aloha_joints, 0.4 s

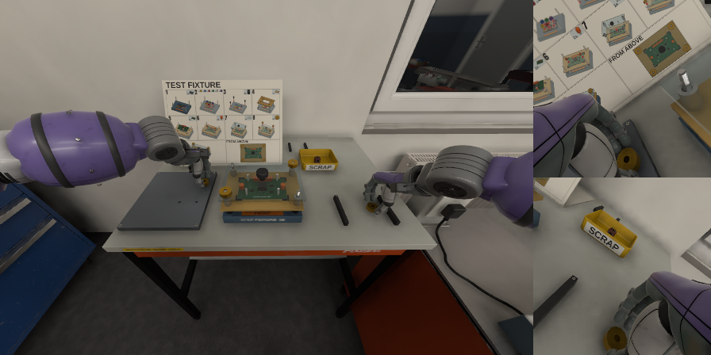R joints 134 73 -113 114 57 -51 55, 536 -303 26, -1 0 -100, 100 1 -1, 32, tips 15 23 124, 23 70 125, 6 69 125, -10 40 66. L joints 127 48 -103 97 59 -58 61, 626 201 39, -1 0 -100, -100 -1 1, 30, tips 15 -24 125, 23 -70 126, 7 -69 125, -10 -40 66. Torso joints 318. Base. Head 0 40. Camera 200 0 407, 76 0 -65, 0 -100 0
[2.216, 0.842, -1.804, 1.694, 1.023, -1.005, 1.067, 0.32, 0.015, -0.024, 0.125, 0.023, -0.070, 0.126, 0.007, -0.069, 0.125, -0.010, -0.040, 0.066, 2.332, 1.266, -1.979, 1.996, 0.987, -0.891, 0.963, 0.33, 0.015, 0.023, 0.124, 0.023, 0.070, 0.125, 0.006, 0.069, 0.125, -0.010, 0.040, 0.066, 0.318, 0.000, 0.000, 0.000, 0.001, 0.704]

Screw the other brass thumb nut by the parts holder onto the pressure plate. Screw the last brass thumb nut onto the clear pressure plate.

[2.199, 0.839, -1.806, 1.690, 1.003, -0.992, 1.079, 0.09, 0.016, -0.039, 0.122, 0.023, -0.061, 0.124, 0.006, -0.062, 0.124, -0.010, -0.040, 0.064, 2.308, 1.263, -1.981, 1.990, 0.960, -0.874, 0.980, 0.23, 0.015, 0.028, 0.124, 0.023, 0.065, 0.125, 0.006, 0.064, 0.125, -0.010, 0.040, 0.066, 0.318, 0.000, 0.000, 0.000, 0.000, 0.704]
